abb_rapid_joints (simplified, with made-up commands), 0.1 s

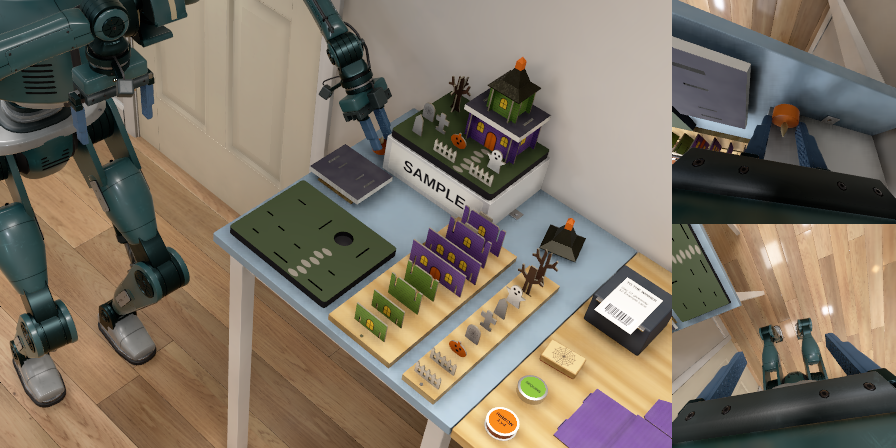R joints 122 22 -86 102 -57 98 -97, 351 -33 294, 0 0 -100, 0 -100 0, 110. L joints 55 100 -76 107 69 -36 -146, 418 547 33, 56 13 -82, -23 97 -1, 34. Torso joints 329. Base. Camera 1472 -595 1320, -50 50 -71, 63 77 9
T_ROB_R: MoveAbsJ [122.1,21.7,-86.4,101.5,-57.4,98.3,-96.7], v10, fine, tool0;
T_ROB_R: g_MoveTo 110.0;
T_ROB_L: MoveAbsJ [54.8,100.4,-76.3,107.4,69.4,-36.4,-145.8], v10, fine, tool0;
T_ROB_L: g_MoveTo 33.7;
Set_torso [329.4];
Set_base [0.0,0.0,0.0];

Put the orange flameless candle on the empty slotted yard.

T_ROB_L: MoveAbsJ [56.8,103.1,-70.7,109.3,75.5,-42.8,-150.2], v300, fine, tool0;
T_ROB_L: g_MoveTo 0.0;
